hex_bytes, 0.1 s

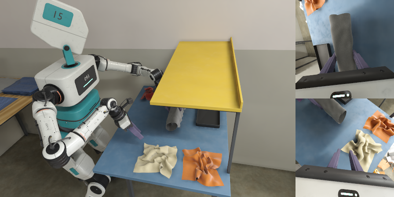R -109 740 856, 45 88 16, 33 0 -94, 36. L 106 772 1098, 40 89 -21, -86 45 24, 63. Base. Camera 841, -4 52 85, 100 9 0

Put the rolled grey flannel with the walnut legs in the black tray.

800800800800800800B747BE77684582D7F7809949800800800
